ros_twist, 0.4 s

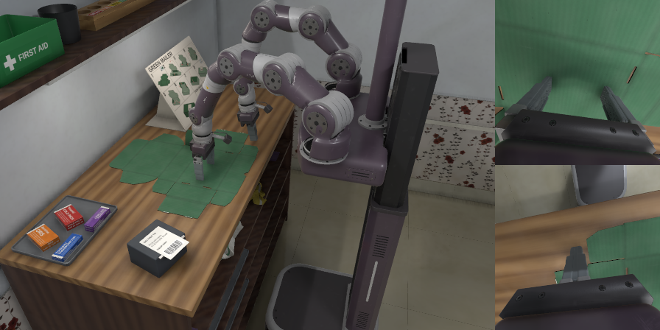R 376 -222 30, -17 0 -99, 1 100 0, 0. L 491 14 15, 0 0 -100, 1 100 0, 93. Base. Camera -23 1165 908, 24 -78 -57, -96 -29 -1

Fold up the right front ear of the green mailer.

right_twist: {linear: {x: 0.002, y: 0.005, z: -0.023}, angular: {x: 0.00, y: 0.00, z: 0.00}}
right_gripper: {position: 0.000}
left_twist: {linear: {x: 0.000, y: 0.000, z: 0.000}, angular: {x: 0.00, y: 0.00, z: 0.00}}
left_gripper: {position: 0.094}
cmd_vel: {linear: {x: 0.000, y: 0.000}, angular: {z: 0.000}}
